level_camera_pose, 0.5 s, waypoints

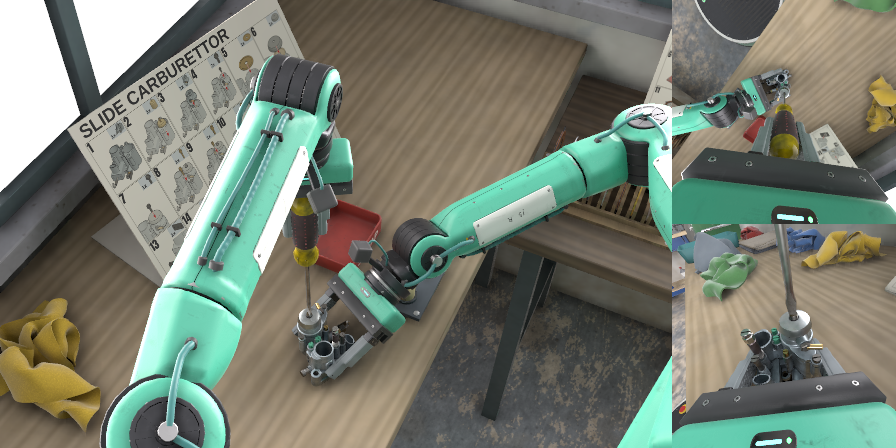R -33 1033 648, -72 46 -51, -58 1 82, 75. L -44 777 665, 0 100 1, -100 0 -10, 31. Base. Camera 1053, -1 76 65, 100 1 0
R492758412428546449442501582075 L489694416500600501400500490031 B500500500

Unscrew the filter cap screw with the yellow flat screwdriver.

R492758412428547449442501582065 L489694416499600501417500445000
